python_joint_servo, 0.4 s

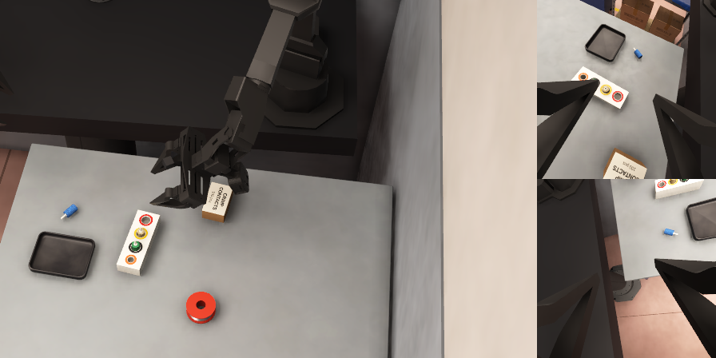R joints 45 3 103 37 55 120, 301 -88 1018, -8 62 -78, 100 0 -10, 66. L joints 18 8 107 50 57 89, 426 214 977, 5 -69 -72, -100 -9 2, 66. Camera 1324 380 2351, -56 2 -83, -5 100 6
right.servo_j([0.785, 0.046, 1.793, 0.643, 0.958, 2.101])
right.gripper.move(0.066)
left.servo_j([0.314, 0.140, 1.859, 0.866, 1.002, 1.548])
left.gripper.move(0.066)

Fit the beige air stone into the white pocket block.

finish()
